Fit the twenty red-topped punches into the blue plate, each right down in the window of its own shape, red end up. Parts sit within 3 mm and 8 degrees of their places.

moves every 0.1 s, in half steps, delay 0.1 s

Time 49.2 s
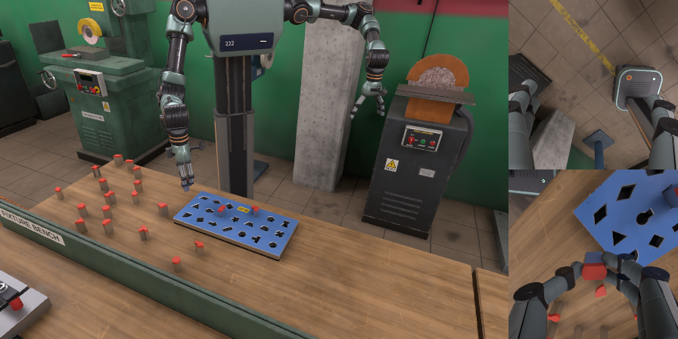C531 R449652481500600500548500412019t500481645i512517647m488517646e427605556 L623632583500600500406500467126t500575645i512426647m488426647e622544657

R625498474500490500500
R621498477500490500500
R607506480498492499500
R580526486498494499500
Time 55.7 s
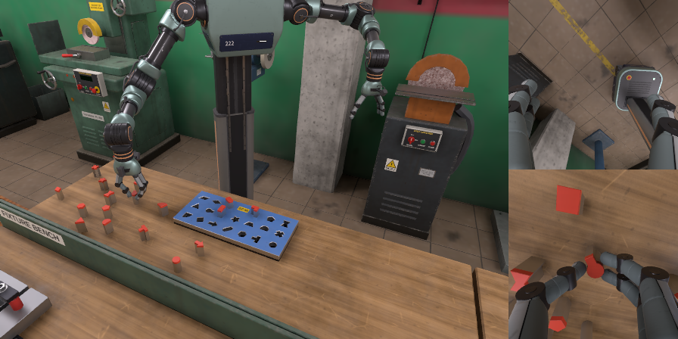C531 R395669484501600500599499488016t500483645i512516646m488516646e391595562 L623632583500600500406500467126t500575645i512426647m488426647e622544657

Rt500502500i500499500
Rt500502499i500498499m500499500
Rt500506498i500495498m500497499
Rt500510496i500492497m500494498
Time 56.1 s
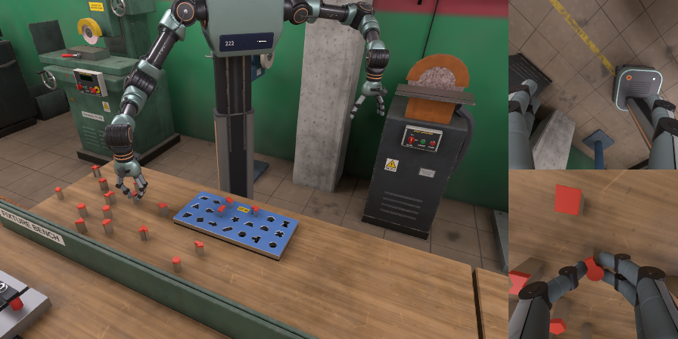C531 R395670485501600500599500488013t500485646i512514647m488515647e391595562 L623632583500600500406500467126t500575645i512426647m488426647e622544657

Rt500510496i500492497m500493497
Rt500511496i500491497m500492497
Rt500510496
hold
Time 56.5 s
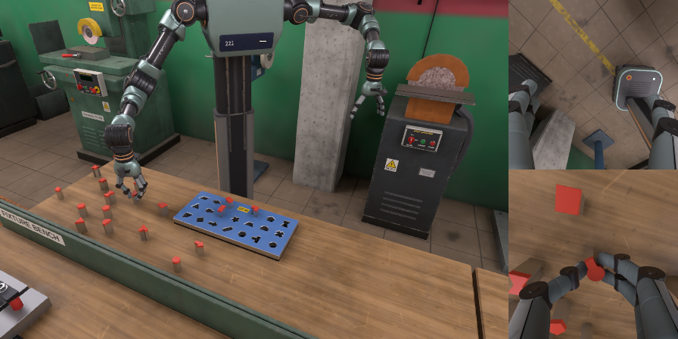C531 R395670485500600500599500488010t500486645i512513646m488514646e391595562 L623632583500600500406500467126t500575645i512426647m488426647e622544657

R501496503
R504484500500506500500
R514468497500514500500
R536440492500534500500
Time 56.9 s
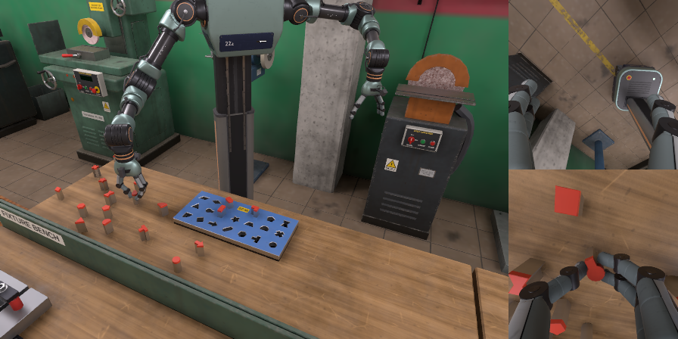C531 R395669485500600500599500487010t500486645i512513647m488514646e391595563 L623632583500600500406500467126t500575645i512426647m488426647e622544657

R560422488500556500500
R579426483500574500500
R593444480498586499500
R593470480500590500500
